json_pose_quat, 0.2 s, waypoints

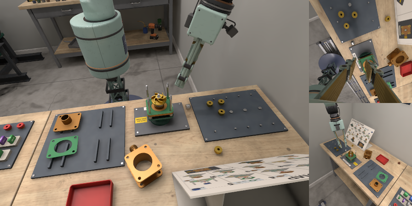R 372 -594 175, -33 -1 -95, -47 -87 17, 36. Camera 234 -1087 563, 4 70 -71, 99 -12 -7
{"arm": {"position": [0.372, -0.594, 0.175], "rotation": [0.046, 0.953, -0.253, -0.159], "gripper": 0.036}}

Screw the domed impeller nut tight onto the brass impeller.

{"arm": {"position": [0.399, -0.587, 0.146], "rotation": [0.036, 0.967, -0.149, -0.202]}}
